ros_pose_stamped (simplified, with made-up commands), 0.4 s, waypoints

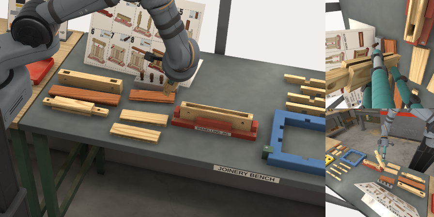R 431 -427 983, 67 18 -72, -47 -65 -60, 47. Base. Camera -831 -689 1914, 75 18 -64, 25 -97 3
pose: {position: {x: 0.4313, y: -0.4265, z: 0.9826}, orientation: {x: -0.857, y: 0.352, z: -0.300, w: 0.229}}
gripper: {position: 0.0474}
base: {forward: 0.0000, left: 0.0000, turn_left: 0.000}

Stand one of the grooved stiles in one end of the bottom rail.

pose: {position: {x: 0.4433, y: -0.4786, z: 0.9837}, orientation: {x: -0.893, y: 0.244, z: -0.366, w: 0.091}}
gripper: {position: 0.0443}
